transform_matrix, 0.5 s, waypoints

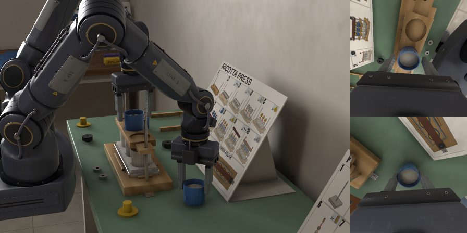R 448 -301 45, 0 0 -100, 76 -64 0, 57. L 350 -61 167, 0 0 -100, -99 -17 0, 74. Base. Camera 61 -1455 645, 26 91 -32, 96 -28 0
right matrix: 0.645 0.764 0.001 0.448 0.764 -0.645 0.002 -0.301 0.002 -0.001 -1.000 0.045; gripper: 0.057
left matrix: 0.169 -0.986 -0.002 0.350 -0.986 -0.169 0.002 -0.061 -0.002 0.001 -1.000 0.167; gripper: 0.074
base: 0.000 0.000 0.000

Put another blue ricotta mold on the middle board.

right matrix: 0.645 0.764 0.001 0.452 0.764 -0.645 0.003 -0.267 0.002 -0.001 -1.000 0.130; gripper: 0.051
left matrix: 0.168 -0.986 -0.001 0.345 -0.986 -0.168 0.000 -0.032 0.000 0.001 -1.000 0.193
